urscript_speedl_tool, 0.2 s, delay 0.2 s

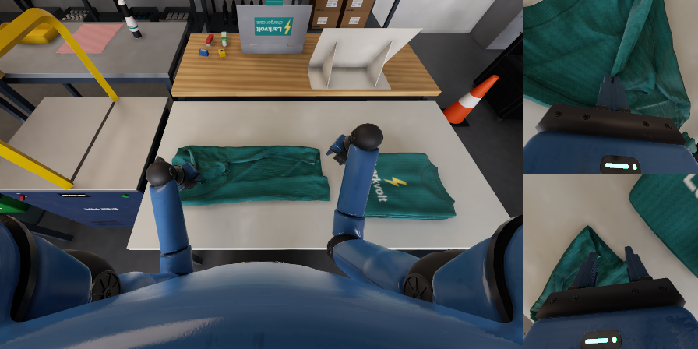R 284 625 441, 0 93 37, 77 24 -60, 50. L -258 689 382, 12 89 43, 73 -38 57, 3. Base. Head 0 60. Camera 736, 0 87 50, 100 0 0

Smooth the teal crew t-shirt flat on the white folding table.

speedl(in_tool([0.000, 0.000, 0.000, 0.00, 0.00, 0.00]), a=5) # right
rq_move(120) # right
speedl(in_tool([-0.001, 0.000, 0.002, 0.00, 0.00, 0.00]), a=5) # left
rq_move(243) # left
set_base([0.000, 0.000, 0.00])
set_head([0.00, 0.00])
